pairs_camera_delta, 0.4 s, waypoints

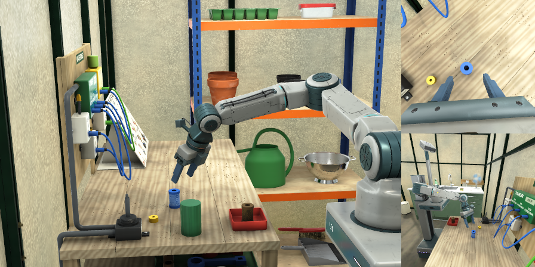R -55 132 1714, -34 80 50, 62 -21 75, 64. Base. Camera 650, -2 -97 -24

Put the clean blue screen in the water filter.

position x=-16 y=+21 z=+16 rotation rx=+0.2 ry=-0.6 rz=+0.3 | base forward=+0 left=+0 turn_left=+0.0
